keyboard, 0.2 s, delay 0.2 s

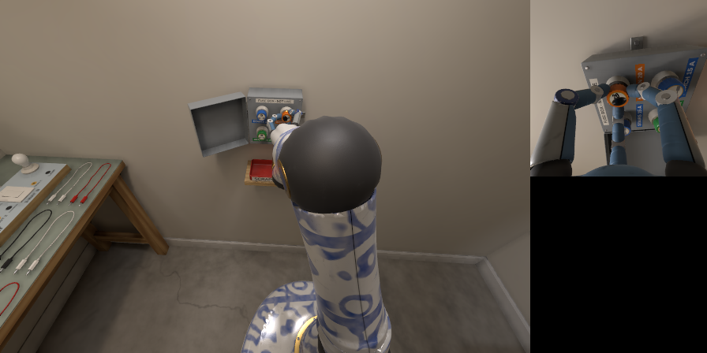R 67 398 627, 6 0 100, -59 80 3, 26, tips 0 -22 145, 18 11 145, -17 10 145. Base. Camera 676, 0 73 68, 100 0 0

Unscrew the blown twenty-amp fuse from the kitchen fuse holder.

> l4 x15
